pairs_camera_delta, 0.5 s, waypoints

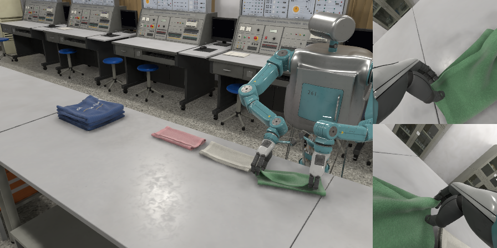R 313 202 1357, -21 96 20, -65 2 -76, 30, tips 15 24 124, 21 69 126, 4 69 125. L 506 230 1275, 12 71 69, 32 -69 66, 28, tips 15 -24 124, 21 -68 125, 4 -67 125. Base. Camera 1598, 0 -91 -42

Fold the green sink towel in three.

R: grip=-1 thumb thumb_x=+0 thumb_y=+0 thumb_z=+0 index index_x=+0 index_y=+0 index_z=+0 middle middle_x=+0 middle_y=+0 middle_z=+0 | L: position x=-3 y=+5 z=-5 grip=-15 thumb thumb_x=+0 thumb_y=-7 thumb_z=+0 index index_x=+0 index_y=+8 index_z=+0 middle middle_x=+0 middle_y=+10 middle_z=+0 | base forward=+0 left=+0 turn_left=+0.0
